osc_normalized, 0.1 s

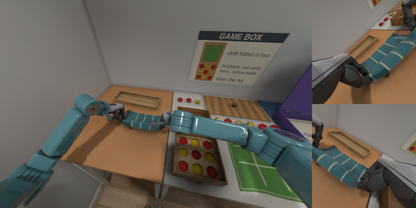R 508 11 40, 1 31 -95, 100 -3 0, 0, tips 15 35 125, 17 49 125, 6 43 72. L 535 229 40, -2 -8 -100, -97 24 0, 0, tips 16 -35 126, 20 -50 126, 6 -43 69. Base. Head 5 43. Camera 180 7 498, 73 6 -68, 8 -100 0

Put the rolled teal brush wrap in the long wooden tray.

[0.000, 0.000, 0.000, 0.000, 0.000, 0.000, 1.00, 0.000, 0.000, 0.000, 0.000, 0.000, 0.000, 0.000, 0.000, -0.009, 0.000, 0.000, 0.003, 0.000, 0.000, 0.000, 1.00, 0.000, 0.000, 0.000, 0.000, 0.000, 0.000, 0.000, 0.000, -0.006, 0.000, 0.000, 0.000, 0.000, 0.000]
